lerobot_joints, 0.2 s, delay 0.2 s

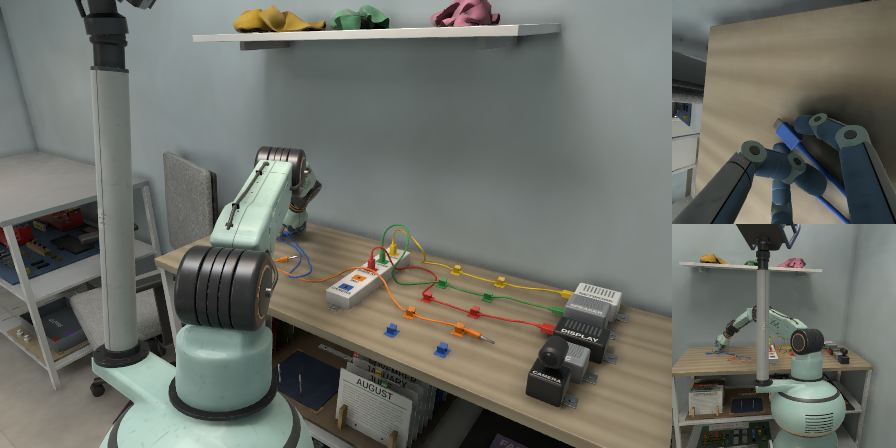R joints -31 64 46 -144 -33 -64, 618 505 19, 25 60 -76, -29 -70 -65, 30, tips 0 28 103, 19 10 146, -19 7 146. Torso joints 228. Base. Camera -431 -518 622, 73 57 -37, 60 -80 -3
{"j1.pos": -30.9, "j2.pos": 64.4, "j3.pos": 46.4, "j4.pos": -144.1, "j5.pos": -32.9, "j6.pos": -64.0, "grip.pos": 21, "thumb_x.pos": 0.0, "thumb_y.pos": 28.1, "thumb_z.pos": 102.6, "index_x.pos": 18.5, "index_y.pos": 9.7, "index_z.pos": 146.3, "middle_x.pos": -19.2, "middle_y.pos": 6.7, "middle_z.pos": 146.2, "t1.pos": 228.3, "forward.pos": 0.0, "left.pos": 0.0, "turn_left.pos": 0.0}

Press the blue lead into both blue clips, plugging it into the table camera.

{"j1.pos": -30.9, "j2.pos": 64.7, "j3.pos": 46.0, "j4.pos": -144.2, "j5.pos": -33.1, "j6.pos": -63.8, "grip.pos": 4, "thumb_x.pos": 0.0, "thumb_y.pos": 28.0, "thumb_z.pos": 102.6, "index_x.pos": -2.6, "index_y.pos": 1.0, "index_z.pos": 141.5, "middle_x.pos": 6.4, "middle_y.pos": -0.5, "middle_z.pos": 138.4, "t1.pos": 228.2, "forward.pos": 0.0, "left.pos": 0.0, "turn_left.pos": 0.0}
